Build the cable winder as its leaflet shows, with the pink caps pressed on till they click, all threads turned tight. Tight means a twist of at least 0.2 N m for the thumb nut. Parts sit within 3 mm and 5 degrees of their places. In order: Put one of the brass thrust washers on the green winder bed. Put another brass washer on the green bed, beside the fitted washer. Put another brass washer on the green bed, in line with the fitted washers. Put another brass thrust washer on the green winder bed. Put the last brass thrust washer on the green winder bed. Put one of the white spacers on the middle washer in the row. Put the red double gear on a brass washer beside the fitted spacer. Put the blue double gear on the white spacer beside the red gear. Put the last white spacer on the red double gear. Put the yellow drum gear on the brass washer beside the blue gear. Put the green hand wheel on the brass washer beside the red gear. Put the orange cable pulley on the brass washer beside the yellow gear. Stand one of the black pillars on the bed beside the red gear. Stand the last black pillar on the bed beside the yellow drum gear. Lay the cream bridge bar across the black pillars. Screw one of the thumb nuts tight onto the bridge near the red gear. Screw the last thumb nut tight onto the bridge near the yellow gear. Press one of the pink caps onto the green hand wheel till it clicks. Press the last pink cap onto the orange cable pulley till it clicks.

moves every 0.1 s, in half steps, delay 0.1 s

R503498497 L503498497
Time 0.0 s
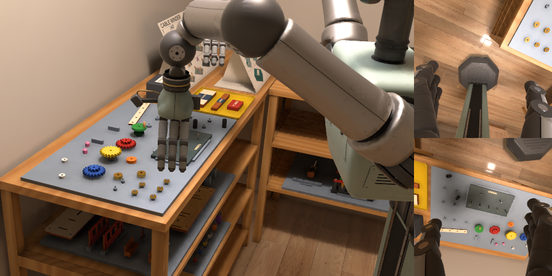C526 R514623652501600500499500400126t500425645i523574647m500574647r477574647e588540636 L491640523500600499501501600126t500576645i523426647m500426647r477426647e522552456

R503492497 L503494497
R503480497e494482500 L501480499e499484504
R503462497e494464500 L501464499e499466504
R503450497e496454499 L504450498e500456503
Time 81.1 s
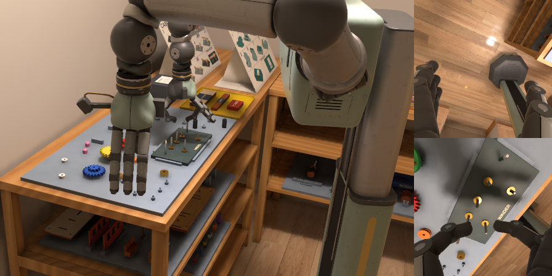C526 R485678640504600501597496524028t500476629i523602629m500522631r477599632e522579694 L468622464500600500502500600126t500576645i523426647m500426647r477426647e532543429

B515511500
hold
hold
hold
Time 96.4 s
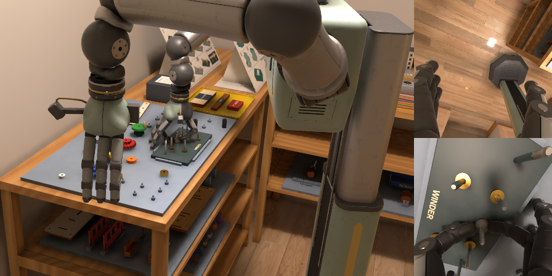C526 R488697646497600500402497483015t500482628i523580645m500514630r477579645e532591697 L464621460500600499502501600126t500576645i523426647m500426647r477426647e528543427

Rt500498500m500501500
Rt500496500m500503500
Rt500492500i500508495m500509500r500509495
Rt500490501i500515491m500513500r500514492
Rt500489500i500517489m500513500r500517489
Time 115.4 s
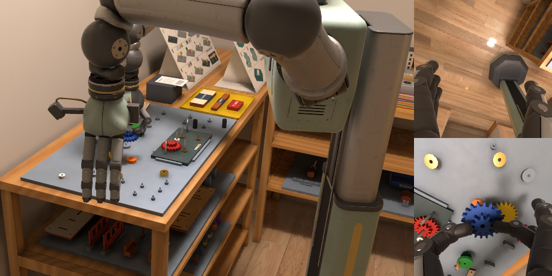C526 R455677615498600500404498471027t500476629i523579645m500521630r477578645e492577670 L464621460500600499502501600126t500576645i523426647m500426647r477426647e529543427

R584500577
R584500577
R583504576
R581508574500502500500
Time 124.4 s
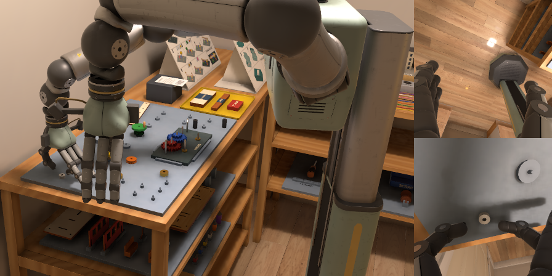C526 R409697586502600499586497450042t500469629i523601631m500529631r477602630e474592609 L463621460500600499502501600126t500576645i523426647m500426647r477426647e529542426

R506496505
hold
hold
hold
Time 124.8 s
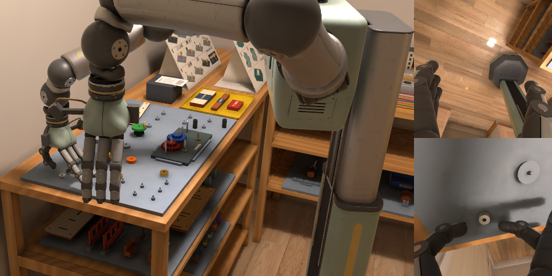C526 R410696586502600499586497449042t500469629i523601631m500529631r477602630e474591610 L463621460500600499502501600126t500576645i523426647m500426647r477426647e529542426

Rt500502500m500499500
R507500501t500505500m500496500
R509502502t500506500m500495500
R509502502m500495500
R508502499t500504500m500496500e502518494
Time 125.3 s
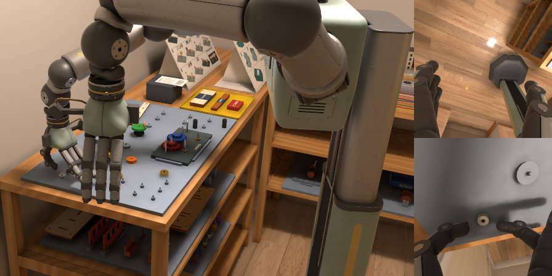C526 R410697586502600499586497449035t500473629i523601631m500525631r477602630e474591611 L463621460500600499502501600126t500576645i523426647m500426647r477426647e529542426

R506504500
R506508502t500499500
R506506502t500498500
R506506502t500501500
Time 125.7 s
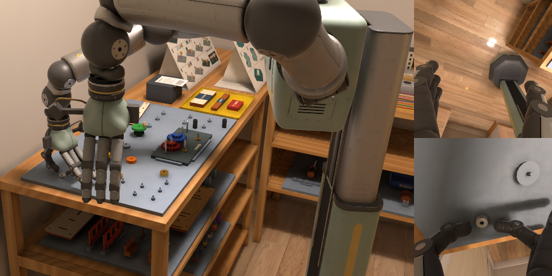C526 R411699586502600499586497449030t500474629i523601631m500522630r477602630e474594611 L463621460500600499502501600126t500576645i523426647m500426647r477426647e529542426

R504506501t500502499i500501499m500496499
R503508503t500501500i500502498m500499500
R504508501t500501500m500501500
R504506501t500501500m500502500
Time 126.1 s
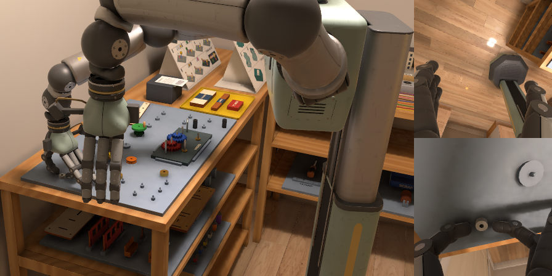C526 R411700586502600499586497449028t500475629i523601631m500521630r477602630e475595609 L463621460500600499502501600126t500576645i523426647m500426647r477426647e529542426

R504506504i500503497
R504506504
R506504502
R506496502
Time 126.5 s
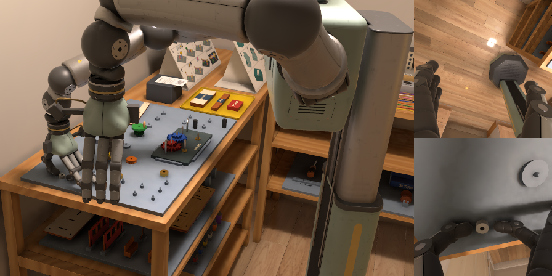C526 R410702586502600499586498449028t500476628i523601631m500522630r477602630e475596609 L464621460500600499502501600126t500576645i523426647m500426647r477426647e529542426

Rt500500501
hold
hold
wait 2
R504498501t500503500i500502498m500497500
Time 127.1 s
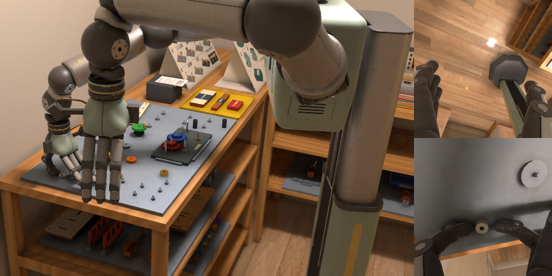C526 R411701586502600499586497449028t500476629i523601631m500522630r477602630e475596609 L464621460500600499502501600126t500576645i523426647m500426647r477426647e529542426

Rt500505500m500495500
hold
R504498501t500504500m500495500
Rt500503500m500495500
R504498501
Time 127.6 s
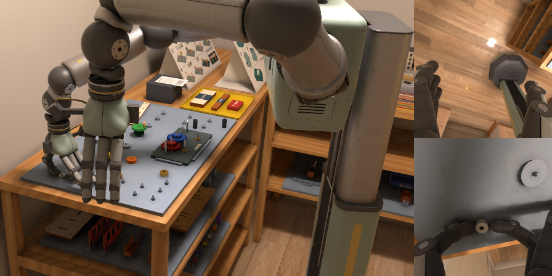C526 R410701586502600499586497449018t500481629i523600632m500517630r477602630e475596609 L463621460500600499502501600126t500576645i523426647m500426647r477426647e529542426

Rt500503500m500495500
Rt500501500m500498500
Rt500500499i500502498m500498499
Rt500502498i500499500m500495497r500497502
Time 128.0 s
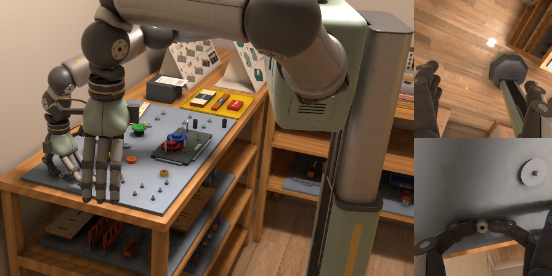C526 R410701585502600499586497449014t500482629i523600632m500514631r477602630e475596608 L464621460500600499502501600126t500576645i523426647m500426647r477426647e529542426

Rt500504497i500496503m500493496r500494505
Ri500494505r500494505
Rt500505498i500495504m500493497r500494505
Ri500495504r500494505
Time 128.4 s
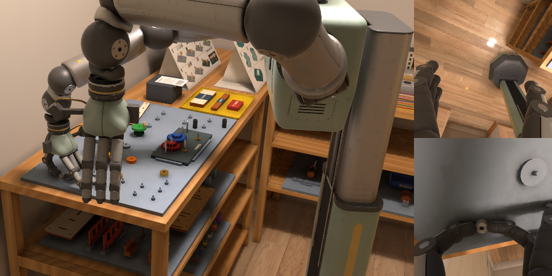C526 R411701585503600499586497449013t500482628i523596635m500513630r477598633e475596608 L463621460500600499502501600126t500576645i523426647m500426647r477426647e529542426

Ri500495504r500493505
Rt500505498m500493497r500493505
R503498503
R502492504
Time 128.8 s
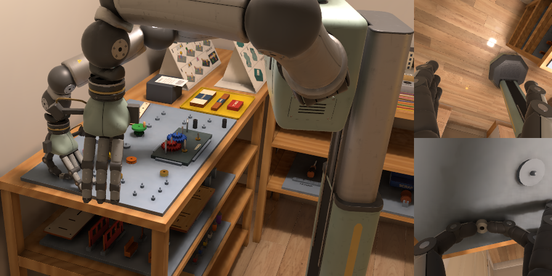C526 R411701585503600498586496449012t500483628i523594637m500513630r477593637e475596608 L464621460500600499502501600126t500576645i523426647m500426647r477426647e529542426

R502478504
R504456504i500497502m500492496r500496503
R513440506500498500500
R521428513500496500500
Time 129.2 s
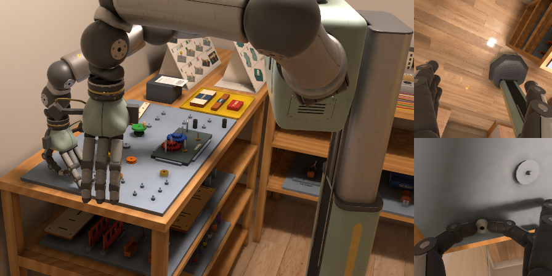C526 R411696586503600499586497449012t500483628i523590639m500513630r477589640e474592611 L463621460500600499502501600126t500576645i523426647m500426647r477426647e529542427

R540426524500492500500i500498501r500500499
R559428539500486500500
R575444551499484499500
R587462556499482499500i500497502r500496502
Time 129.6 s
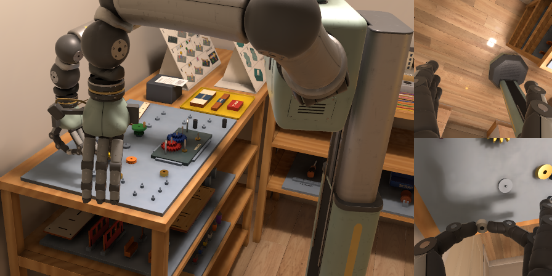C526 R420680592502600499590498456012t500483628i523587641m500513630r477587641e476575635 L463621460500600500502501600126t500576645i523426647m500426647r477426647e529542426

R594482559500478497500i500496502r500493504e533468596
R593494561500478497500e537476586
R593500561500478497500e541484584
R594500559500480500500i500498501r500497501e545490579
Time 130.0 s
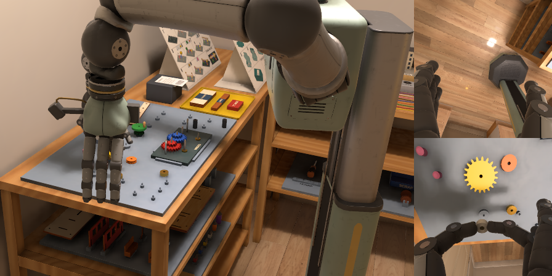C526 R436676603502600499595498469012t500483628i523584643m500513630r477582643e482570651 L464621460500600499502501600126t500576645i523426647m500426647r477426647e529542426

R593500561500480500500i500497501e549490575
R593500561500480497500r500498501
R593502561500478497500
R592504559500478500500i500497501r500498501
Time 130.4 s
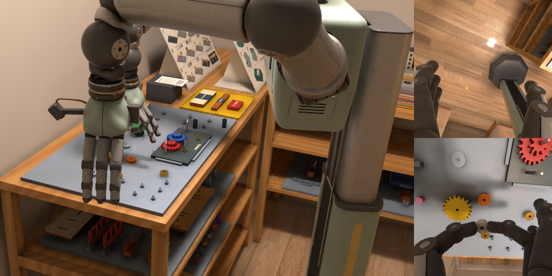C526 R459676618503600500599497486012t500483628i523580644m500513630r477579645e497568673 L464621460500600499502501600126t500576645i523426647m500426647r477426647e529542426

R590514558500480500500
R589528560500480500500e569538567
R578538553501482499500e561552554
R562540541501486499500e549550538
